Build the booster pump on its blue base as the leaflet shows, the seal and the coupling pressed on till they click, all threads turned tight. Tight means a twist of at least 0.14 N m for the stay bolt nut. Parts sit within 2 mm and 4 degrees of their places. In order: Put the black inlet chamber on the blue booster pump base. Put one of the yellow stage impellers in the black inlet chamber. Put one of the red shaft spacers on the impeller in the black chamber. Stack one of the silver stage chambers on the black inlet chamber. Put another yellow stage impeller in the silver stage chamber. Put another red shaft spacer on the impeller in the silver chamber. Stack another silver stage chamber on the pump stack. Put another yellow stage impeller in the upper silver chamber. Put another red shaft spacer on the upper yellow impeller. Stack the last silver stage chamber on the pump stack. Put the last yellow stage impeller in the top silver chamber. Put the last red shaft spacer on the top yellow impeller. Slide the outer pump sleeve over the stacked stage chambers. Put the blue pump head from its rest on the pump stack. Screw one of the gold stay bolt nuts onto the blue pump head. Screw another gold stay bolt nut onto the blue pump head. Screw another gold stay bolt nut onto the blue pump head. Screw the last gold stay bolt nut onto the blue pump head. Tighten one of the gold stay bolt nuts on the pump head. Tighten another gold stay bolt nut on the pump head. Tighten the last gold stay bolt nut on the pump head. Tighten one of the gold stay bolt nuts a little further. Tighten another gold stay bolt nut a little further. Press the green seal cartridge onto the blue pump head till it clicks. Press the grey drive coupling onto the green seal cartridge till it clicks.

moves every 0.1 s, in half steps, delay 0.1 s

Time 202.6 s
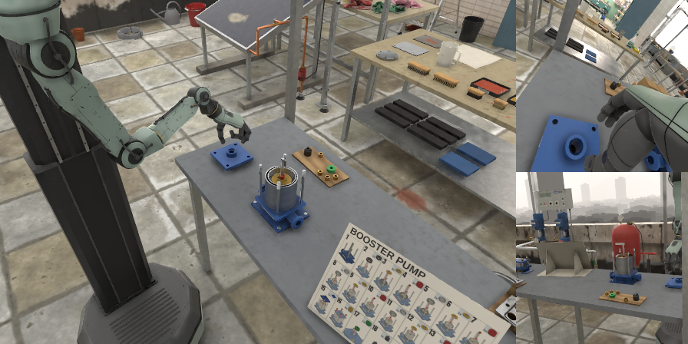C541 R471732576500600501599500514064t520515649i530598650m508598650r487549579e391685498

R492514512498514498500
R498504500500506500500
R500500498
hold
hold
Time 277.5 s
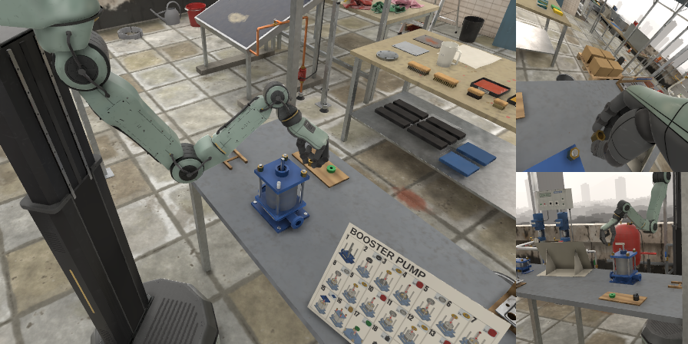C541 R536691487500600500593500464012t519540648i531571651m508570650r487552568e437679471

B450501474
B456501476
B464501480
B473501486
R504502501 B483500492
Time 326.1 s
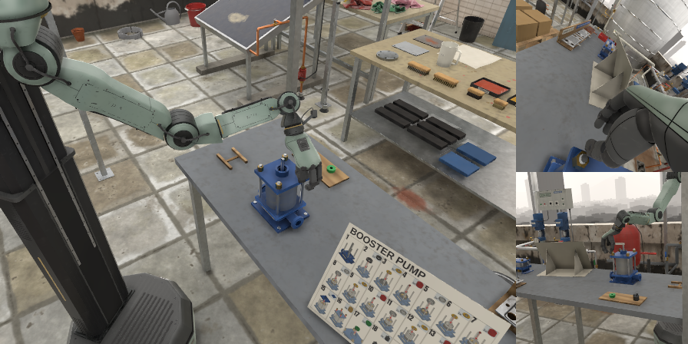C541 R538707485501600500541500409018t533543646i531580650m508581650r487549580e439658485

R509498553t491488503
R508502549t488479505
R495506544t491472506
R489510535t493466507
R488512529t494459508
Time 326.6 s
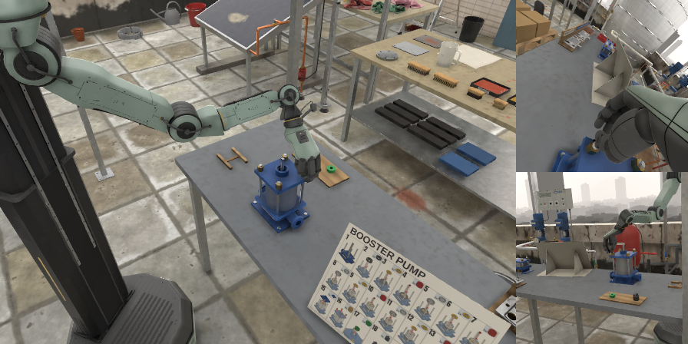C541 R539706492502600500539499408005t521557641i531580650m508581650r487549580e442653489

Rt494453508
Rt494447508
R489510527t494442507
R487500527t495440507
R486490530t496440507
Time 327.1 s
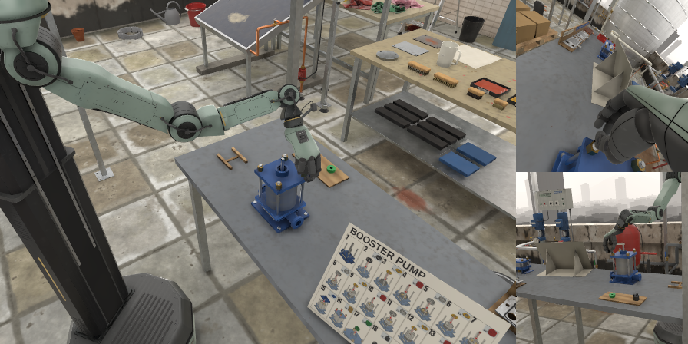C541 R540705491502600499539499408008t521553642i531580650m508581650r487549580e442653489

R487480533
R488494519t499471501
R504498499t502520500
R505518485t502530500
R503526485t502526499
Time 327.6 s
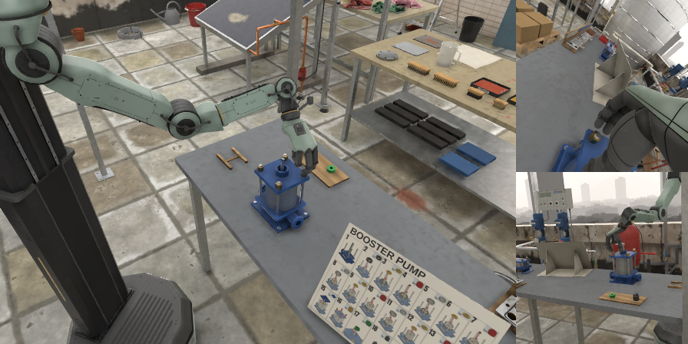C541 R538705495501600500541500409039t519523650i531580650m508581650r487549580e441653490

R499524496
R497514505
R499504506
R501500504
hold
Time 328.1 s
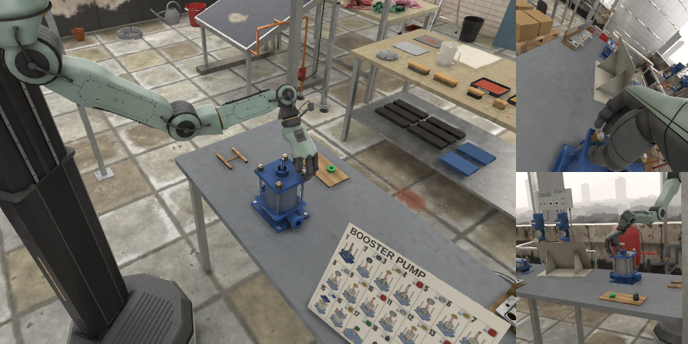C541 R538707496501600500541499409031t520531649i531580650m508581650r487549580e441654490

R500500498500496500500
R498500500500472502500
R498500500500448502500
R498500498502434500500
R499500496502428500500
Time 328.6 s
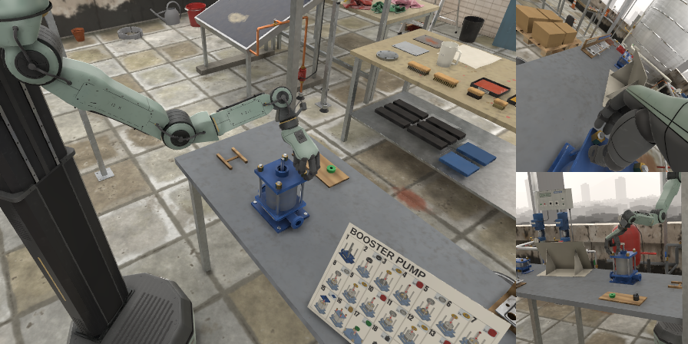C541 R538707496500600500569501428031t520531649i531580650m508581650r487549580e434663485

R499502496502428500500
R500502498502430498500
R500502500502430498500
R500500500502430500500
R500500498502446500500t500503500i500497500m500496500
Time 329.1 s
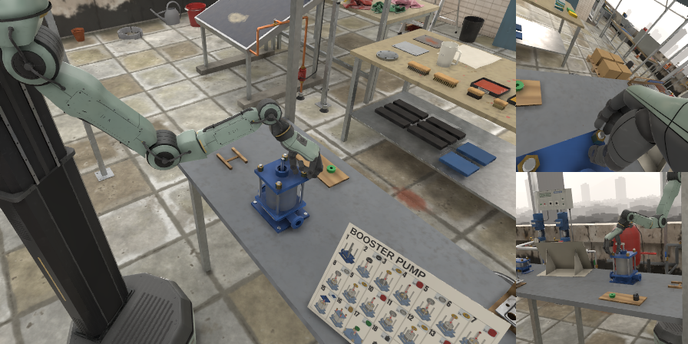C541 R537708495499600500599501488031t520531649i531580650m508581650r487549580e426672475

R502500498502474500500t500507500i500493500m500493500
Rt500510500i500490500
R500500502t500505500i500494500m500494500
R498500502500500500500t500505500i500499500m500494500
Rt500505499i499496499m500497499
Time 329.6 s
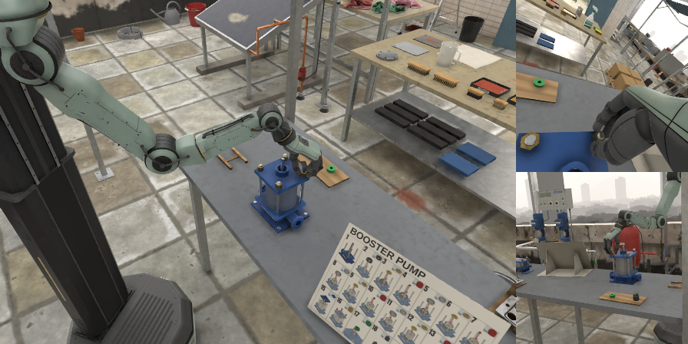C541 R538708495500600500600500500015t520539649i531573650m508572651r487549580e426672473

Rt501517495i498490497m500493496r500500497
Rt502524490i497485495m499489493r500500496
Rt502523491
Rt502522492i498485495m500490496r500500497
R500498500500514500500m500490496r500500497
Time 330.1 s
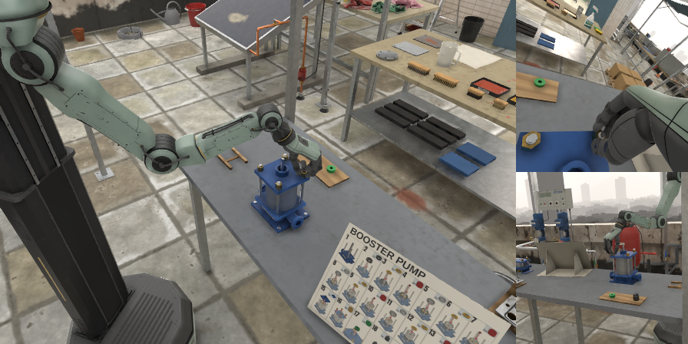C541 R538708495500600500600500500009t520543648i531571650m507570649r487549575e426672473

R500498500500540500500t502522492r500500497
R500498500500560500500i497488496r500500497
R500498502498568500500t502523491i496487495r500501497
R500498500498558500500t503524491m500489496r500501497
R500498500500530500500r500501497
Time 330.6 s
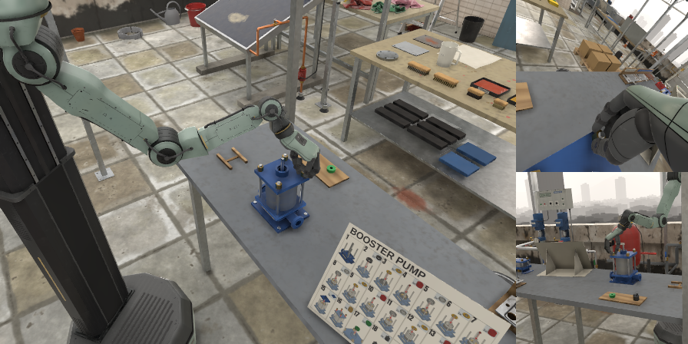C541 R538708495500600500588500452008t520543648i531570650m507570649r487550571e428669480

Rt503523492m500490496r500501497
Rt502518494i498489496m500493497
R500498498500500500500t501513496i498491497m501496498r499501498
Rt500508498i499495499m500497499r500501500
Rt500502500i499499500m500499500r500500501
Rt500500499i499500500m499500500
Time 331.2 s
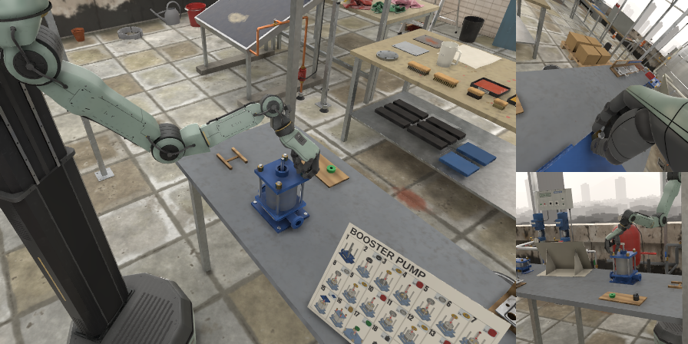C541 R538708495500600500586500448010t520542649i532571651m507570650r487551568e429668481

Ri499501500
Rt500500499m500501499
R500500500t500499500i500501500m500502500
Rt500497500i500504499m500505500
Rt500492500i500508498m501510500r500498505
Rt500491500i499510498m501510500r500499506
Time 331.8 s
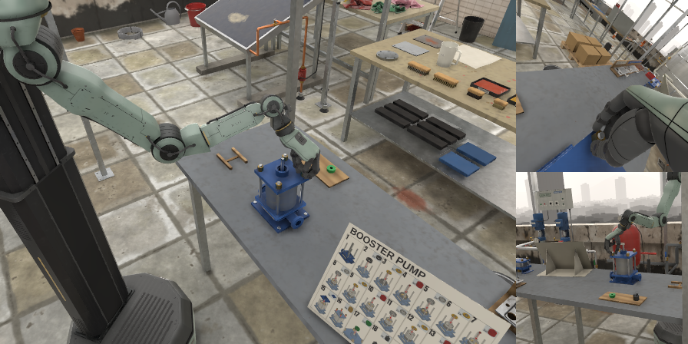C541 R538708495500600500586500448020t520537648i531576650m507575649r487550569e429668481

Rt499494500i499506500m501506500r500499507
Ri500501501r500499506
Rr500499505
Rm500499500
hold
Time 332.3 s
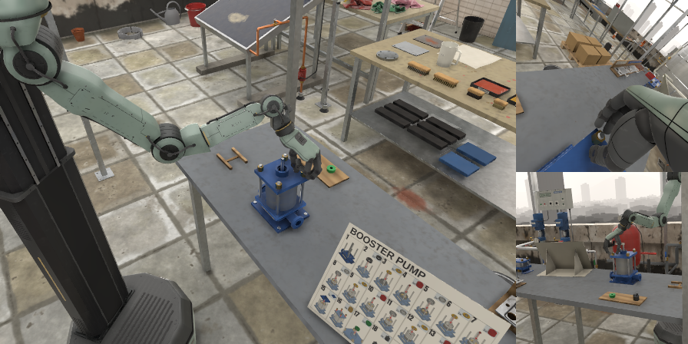C541 R538708495500600500586500448031t519531648i531581650m508581649r487548578e429668481

Rr500500501
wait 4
R500502500
hold
hold
hold
R500498498500470500500
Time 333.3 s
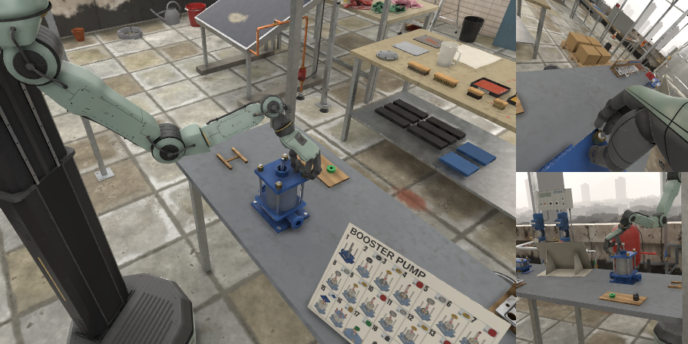C541 R538708495500600500586500448031t519531648i531581650m508580649r487548580e429668481

R500498498500440500500
R499498494500432500500
R499498496500432500500
R500500498502434500500
R500500500502434500500
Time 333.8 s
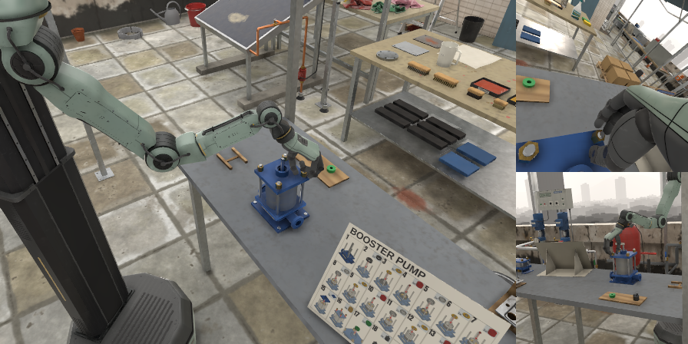C541 R538708495499600500600501501031t519531648i531581650m508580649r487548580e426672472

R500500498502432500500
R502498498502438500500i500498500m500499500
R502498498502462500500t500504500i500495500m500496500
Rt500507500i500491500m500492500
R500500500500498500500t500510500i500495500m500490500
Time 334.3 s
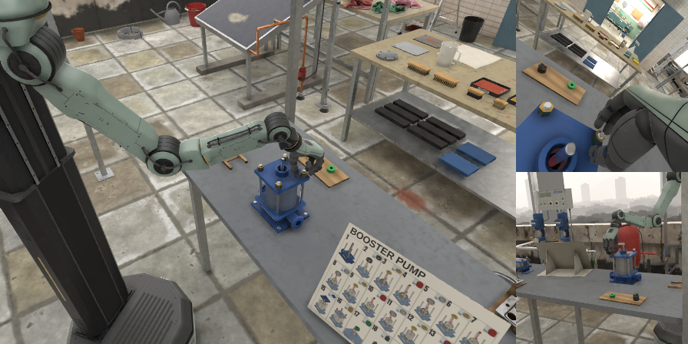C541 R538708495500600500588500548026t519533648i531578650m508578649r487548580e430669467

Rt500509501i500494500m500496501
Rt500502500i499500499m500499500
Rt500499500i499498500m500499500
Rt502515494i498491497m500491496r500500498
Rt503528489i498484495m499485493r500500496
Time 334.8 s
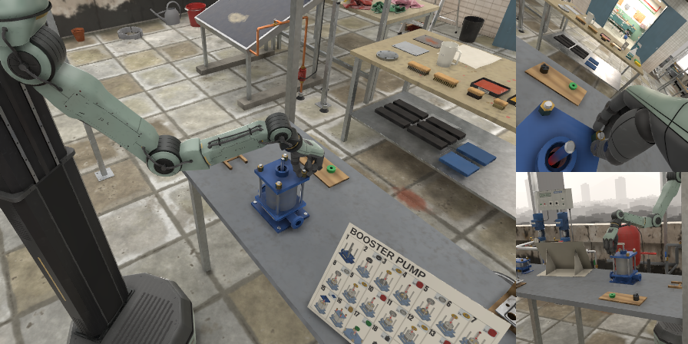C541 R538708495500600500588500548014t519540649i531574650m508572650r487548580e430669467

Rt503526490
Rt503528488i497484494m499487494r500500496
Rt503527489r500500497
R500500500500504500500r500500497
R500500500500528500500t503525490m501489495r500501497
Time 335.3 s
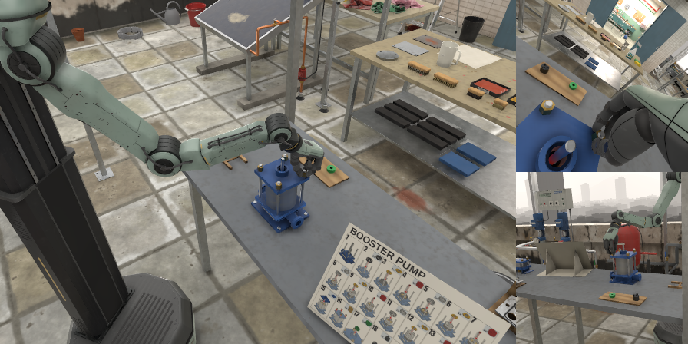C541 R538708495500600500588500548008t520543647i531571650m507568649r487548574e430670467

R500500500500554500500t502522491i497487495m501490496r500501497
R498500502500566500500t502523491i497486495r500501497
R498500502500566500500t502525490i496485494m500489495r500501497
R500500502500544500500t502527489i496484494m499488494r500501497
Rt502526490r500501498
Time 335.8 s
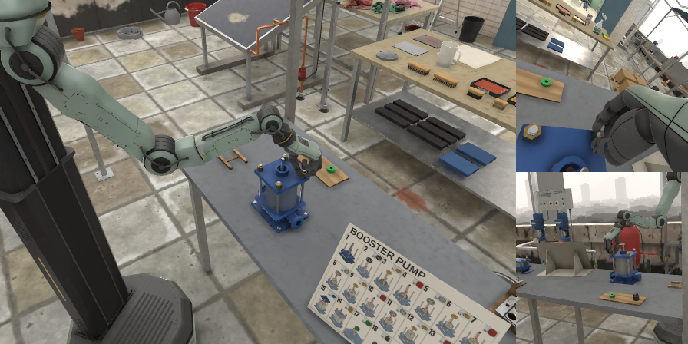C541 R538708495500600500600500499008t519543647i532571650m508569649r487550569e425672473

Rt503525490i497485494m500489494r500502499
Rt505524491i497486495m501489495
R500500498500502502500t505523491i497487495
R500500500500524502500
R500500502500552500500t503522492i496487495m500490495
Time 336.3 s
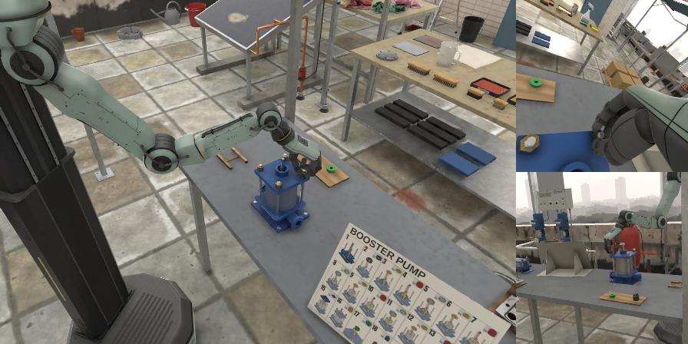C541 R538708495500600500600500493008t519543648i532571650m508569649r487552568e426672475

R500500502500566500500t504521492
R500500500500568502500t507521493i496488496
R500500498500548500500
R500500500498520500500t510521493
R498500500
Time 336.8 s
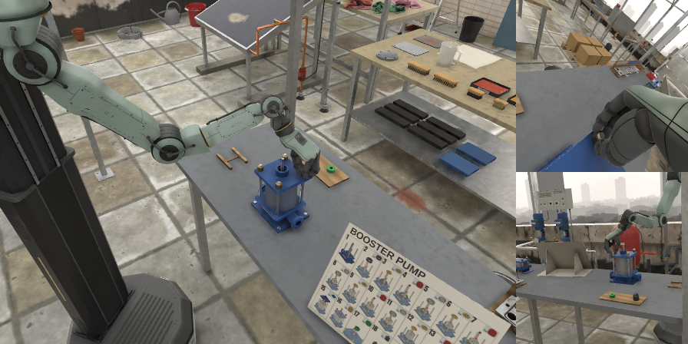C541 R538708495501600500584500446009t513542647i531570650m509570649r487552568e430667481

Rt512521493i498490496m498489496
Rt513520493
Rt507510497i499495498m499494498
Rt499500500i499500500m501501500
Rt499499500
